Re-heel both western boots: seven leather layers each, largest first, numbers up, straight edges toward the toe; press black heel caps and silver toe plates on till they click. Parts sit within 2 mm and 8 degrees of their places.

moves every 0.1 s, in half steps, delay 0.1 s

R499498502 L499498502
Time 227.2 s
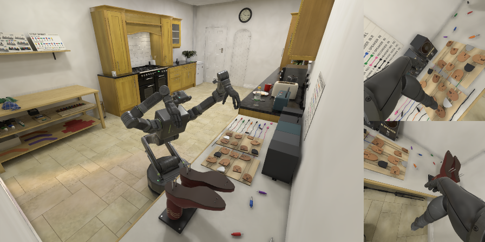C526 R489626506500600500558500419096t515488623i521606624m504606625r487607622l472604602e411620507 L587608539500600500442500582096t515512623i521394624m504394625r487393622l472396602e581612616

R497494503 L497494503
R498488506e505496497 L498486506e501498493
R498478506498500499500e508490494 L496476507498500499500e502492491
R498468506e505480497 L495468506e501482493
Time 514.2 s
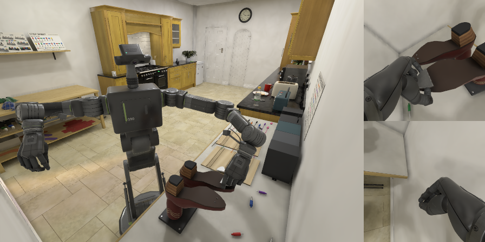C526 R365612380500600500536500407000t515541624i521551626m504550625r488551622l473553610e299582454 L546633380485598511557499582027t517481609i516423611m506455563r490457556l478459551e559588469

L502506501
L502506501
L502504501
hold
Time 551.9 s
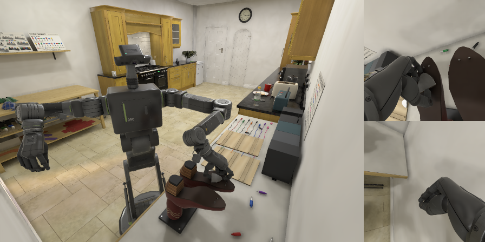C526 R365612380500600500536500407000t515541624i521551626m504550625r488551622l473553610e299583454 L538635386501600500401501517031t516485608i516421609m506456574r490460566l478461560e554583458

L502502501501502503500
L502502501
hold
Lt501496498i501506499
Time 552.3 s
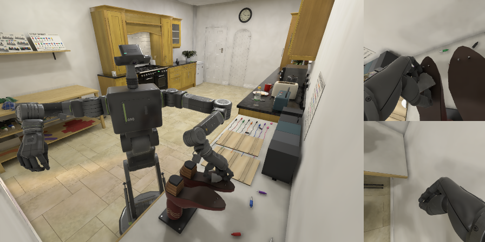C526 R365612380500600500536500407000t515541624i521551626m504550625r488551622l473553610e299583454 L538635386501600500401501517031t516485608i516421609m506456574r490460566l478461560e554583458

Lt501490498i501510499
Lt500498500i501503499
Lt500495498i501505498m500500497r500500498l501500498
L501500503500500500500t500491497i501509497r500500497
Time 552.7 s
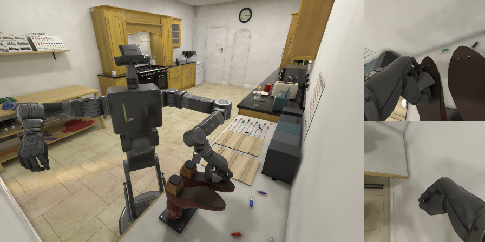C526 R365612380500600500536500407000t515541624i521551626m504550625r488551622l473553610e299583454 L538636386500600500401501517026t516481607i516425608m506456574r490460566l478461560e554583458

L502500501t501490497m500500497l501500497
L502488501i501510498m500500497r500500497
L502466501m500500497r500500497l500500497e502476501
L510448495500510500500m500500497
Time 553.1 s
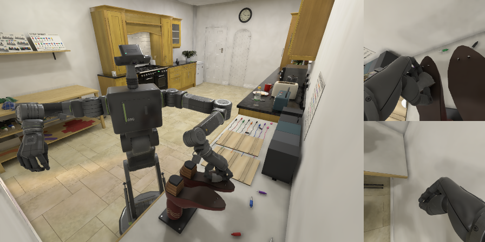C526 R365612380500600500536500407000t515541624i521551626m504550625r488551622l473553610e299583454 L538635386501600500401501517025t516481607i516426607m506456571r490460563l479461557e554583458

L527442484500530500500m500500497r500500497l500500498
L539460475502546501500m500500497l500499498
L545490469500554500500m500500497r500499497l500499498
L540520473499546502500
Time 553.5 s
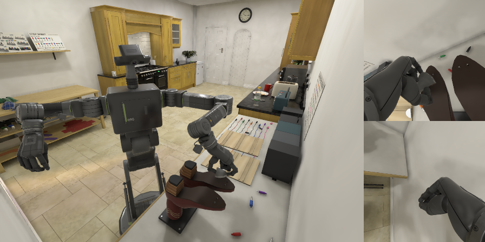C526 R365612380500600500536500407000t515541624i521551626m504550625r488551622l473553610e299583454 L542625383500600501406500535025t517481607i516426608m506456567r491460559l479460554e556577462

L523540486499526502500m500499497l500499498
L509540496r499499499
L503522499498502499500
hold
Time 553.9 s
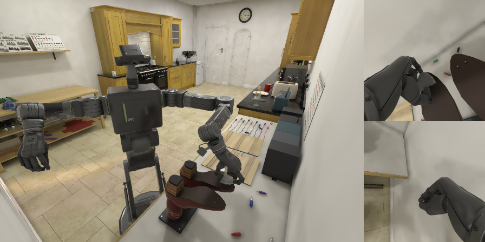C526 R365612380500600500536500407000t515541624i521551626m504550625r488551622l473553610e299583454 L547631379500600501416499555025t517481607i516426608m506455563r490459557l478459552e558580466

L499498502r500499499l500499499
hold
hold
L502504501498502499500
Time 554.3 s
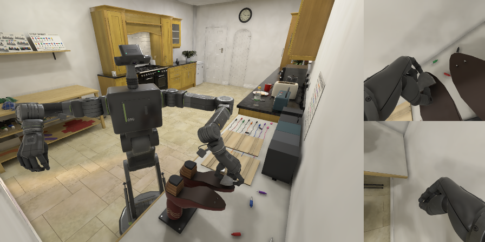C526 R365612380500600500536500407000t515541624i521551626m504550625r488551622l473553610e299583454 L547632379500600500416500555025t517481607i516426608m506455563r490458556l478458551e558581466

L501508503497504498500
L501510503
L501506503
L501506503
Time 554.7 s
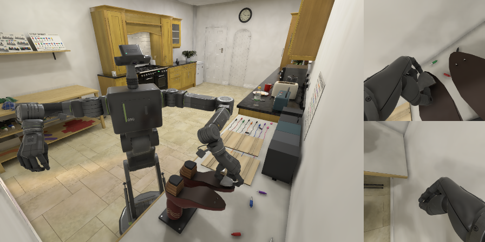C526 R365612380500600500536500407000t515541624i521551626m504550625r488551622l473553610e299583454 L547634379501600499417502556025t517481607i516426608m506455563r490458556l478458551e559582467

L502506501
L502504501
L500502500
hold
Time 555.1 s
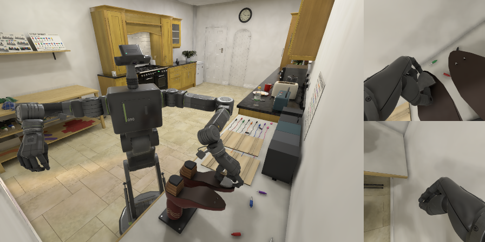C526 R365612380500600500536500407000t515541624i521551626m504550625r488551622l473553610e299583454 L547635379501600499417502556025t517481607i516426608m506455563r490458556l478458551e559582467

hold
hold
Lt500495499i501505499
L502496501t500501500i500501500
Lt499501500i500499500
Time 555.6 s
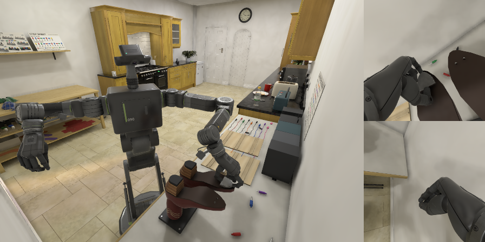C526 R365612380500600500536500407000t515541624i521551626m504550625r488551622l473553610e299583454 L547635379501600499417502556025t517481607i516426608m506455563r490458556l478458551e559582467

L501492503t499502501i500498500
L501482503t499502501i500498500e500488500
L502472501t500503502i500498500e499482497
L502480501t500502501i499497501m500501502r500501502l500501501
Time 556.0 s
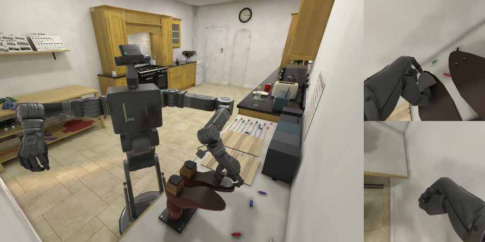C526 R365612380500600500536500407000t515541624i521551626m504550625r488551622l473553610e299582454 L547633380501600499417502556029t516483608i516423608m506455563r490458556l478458551e559581467

Lt500501500m500501506r500501504l500502504
Lm500502507l501503504
L502498501m500501507r500501507l501502505
Lm500500506r500501505
